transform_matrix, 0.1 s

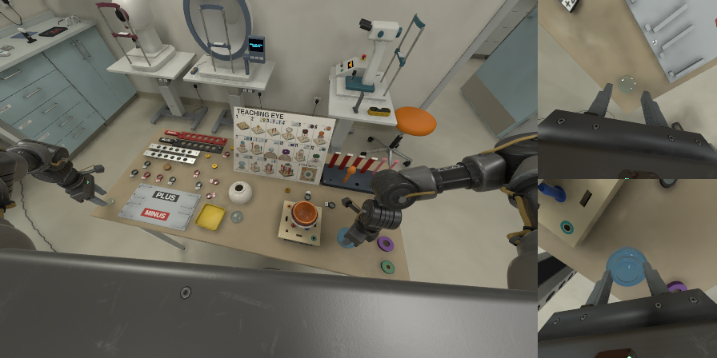R 322 -275 925, 0 0 -100, 75 -66 0, 54. L 415 734 900, 0 0 -100, -84 -55 0, 50. Base. Camera 121 5 1581, 54 4 -84, 7 -100 0
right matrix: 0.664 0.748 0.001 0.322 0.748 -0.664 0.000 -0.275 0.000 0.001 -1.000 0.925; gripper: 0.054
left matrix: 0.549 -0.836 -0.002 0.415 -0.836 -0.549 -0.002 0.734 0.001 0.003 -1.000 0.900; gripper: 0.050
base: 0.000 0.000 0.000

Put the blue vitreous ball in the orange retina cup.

right matrix: 0.664 0.748 0.001 0.323 0.748 -0.664 0.000 -0.256 0.001 0.000 -1.000 0.969; gripper: 0.045
left matrix: 0.549 -0.836 -0.002 0.414 -0.836 -0.549 -0.003 0.734 0.001 0.003 -1.000 0.900
